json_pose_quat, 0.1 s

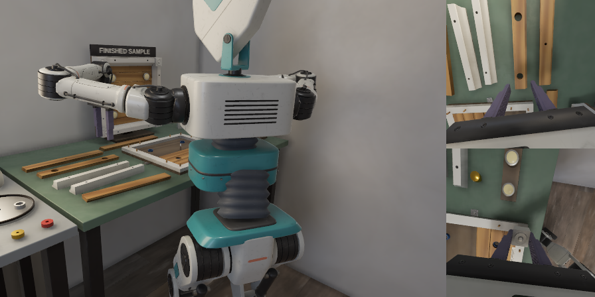R 433 -163 74, 0 0 -100, -86 -51 0, 41. L 463 381 110, 1 -1 -100, 81 59 0, 56. Base. Camera -865 412 476, 88 -36 -30, -37 -93 6
{"right": {"position": [0.433, -0.163, 0.074], "rotation": [0.001, 0.868, -0.496, 0.003], "gripper": 0.041}, "left": {"position": [0.463, 0.381, 0.110], "rotation": [0.004, 0.454, 0.891, -0.002], "gripper": 0.056}, "base": [0.000, 0.000, 0.000]}

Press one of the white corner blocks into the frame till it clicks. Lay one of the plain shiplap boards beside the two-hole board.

{"right": {"position": [0.433, -0.162, 0.067], "rotation": [0.000, 0.868, -0.496, 0.002], "gripper": 0.033}, "left": {"position": [0.471, 0.433, 0.107], "rotation": [0.003, 0.470, 0.883, 0.000]}}
